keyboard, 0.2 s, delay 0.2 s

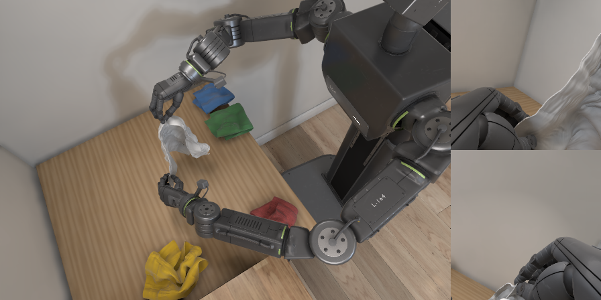R -206 621 442, -33 83 -45, -79 -50 -36, 0, tips 12 40 102, 18 46 105, 2 47 104, -11 42 102, -23 43 92. L -227 812 367, -13 51 85, 99 12 8, 0, tips 13 -37 102, 19 -48 105, 4 -47 104, -11 -45 102, -23 -46 92. Base. Camera 1802, -8 87 48, 100 9 0

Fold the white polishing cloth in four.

R> a14 f5 w3 q1 l1 L> a2 r8 s9 k6 e2 j2 ring 0 1 0
